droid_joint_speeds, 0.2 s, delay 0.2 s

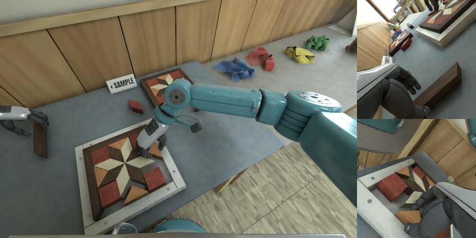R joints 75 11 -86 89 96 -63 -50, 364 79 52, 0 0 -100, -51 86 0, 26, tips 15 25 124, 21 64 126, 4 67 125. L joints 67 73 -76 57 129 -69 -90, 454 526 43, 0 0 -100, -49 87 0, 39, tips 15 -20 124, 21 -74 125, 4 -73 125. Torso joints 310. Base. Camera 142 0 517, 61 0 -80, 0 -100 0

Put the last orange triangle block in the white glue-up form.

[0.02, 0.02, 0.02, 0.02, 0.02, -0.03, 0.00, 0.67, 0.000, -0.010, 0.002, 0.001, 0.009, 0.002, 0.000, 0.008, 0.002, -0.02, 0.01, 0.00, 0.02, 0.01, 0.02, -0.01, 0.73, 0.000, -0.009, 0.000, 0.000, 0.012, 0.000, 0.000, 0.015, 0.000, 0.000, 0.000, 0.000, 0.00]
